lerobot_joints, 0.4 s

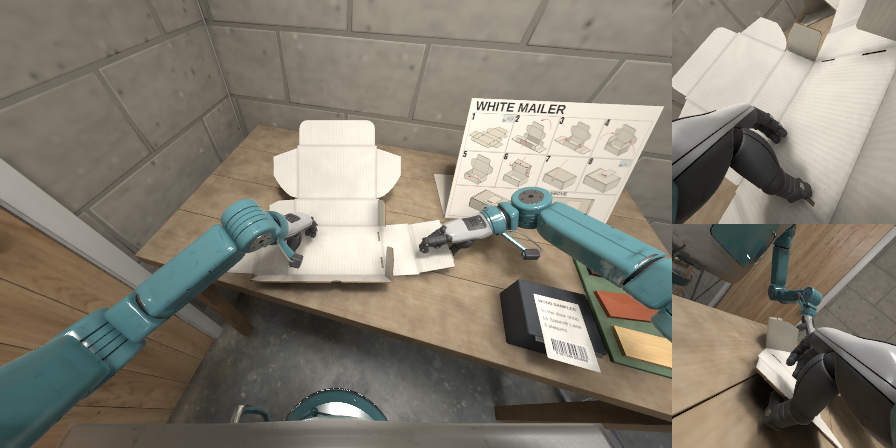R joints 53 51 -60 72 134 -75 -100, 457 -227 26, -6 46 -88, -11 88 47, 26, tips 16 18 107, 16 75 107, 6 44 74. L joints 38 25 -46 111 23 -77 28, 488 84 17, 1 0 -100, -90 43 -1, 74, tips 15 -2 125, 21 -91 125, 4 -90 125. Torso joints 273. Base. Head 0 52. Camera 155 0 521, 62 0 -78, 0 -100 0
{"right_j1.pos": 53.5, "right_j2.pos": 50.7, "right_j3.pos": -59.6, "right_j4.pos": 71.9, "right_j5.pos": 133.6, "right_j6.pos": -75.3, "right_j7.pos": -99.7, "right_grip.pos": 27, "right_thumb_x.pos": 15.7, "right_thumb_y.pos": 18.4, "right_thumb_z.pos": 106.6, "right_index_x.pos": 16.3, "right_index_y.pos": 75.3, "right_index_z.pos": 107.1, "right_middle_x.pos": 5.8, "right_middle_y.pos": 43.6, "right_middle_z.pos": 74.4, "left_j1.pos": 38.1, "left_j2.pos": 25.4, "left_j3.pos": -46.5, "left_j4.pos": 111.3, "left_j5.pos": 23.0, "left_j6.pos": -77.3, "left_j7.pos": 27.8, "left_grip.pos": 77, "left_thumb_x.pos": 14.9, "left_thumb_y.pos": -1.7, "left_thumb_z.pos": 124.7, "left_index_x.pos": 20.9, "left_index_y.pos": -91.3, "left_index_z.pos": 125.3, "left_middle_x.pos": 4.3, "left_middle_y.pos": -90.1, "left_middle_z.pos": 124.9, "t1.pos": 272.6, "forward.pos": 0.0, "left.pos": 0.0, "turn_left.pos": 0.0, "pan.pos": 0.0, "tilt.pos": 51.5}

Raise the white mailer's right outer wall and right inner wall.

{"right_j1.pos": 58.3, "right_j2.pos": 54.4, "right_j3.pos": -63.2, "right_j4.pos": 81.1, "right_j5.pos": 130.2, "right_j6.pos": -67.7, "right_j7.pos": -89.1, "right_grip.pos": 27, "right_thumb_x.pos": 16.7, "right_thumb_y.pos": 18.4, "right_thumb_z.pos": 106.6, "right_index_x.pos": 16.2, "right_index_y.pos": 75.3, "right_index_z.pos": 107.2, "right_middle_x.pos": 5.8, "right_middle_y.pos": 43.7, "right_middle_z.pos": 74.4, "left_j1.pos": 37.0, "left_j2.pos": 25.7, "left_j3.pos": -46.9, "left_j4.pos": 110.4, "left_j5.pos": 22.6, "left_j6.pos": -75.6, "left_j7.pos": 27.5, "left_grip.pos": 61, "left_thumb_x.pos": 15.9, "left_thumb_y.pos": -7.7, "left_thumb_z.pos": 124.6, "left_index_x.pos": 20.9, "left_index_y.pos": -87.2, "left_index_z.pos": 125.2, "left_middle_x.pos": 4.3, "left_middle_y.pos": -89.1, "left_middle_z.pos": 124.9, "t1.pos": 271.1, "forward.pos": -0.1, "left.pos": 0.1, "turn_left.pos": 0.0, "pan.pos": 0.1, "tilt.pos": 51.5}
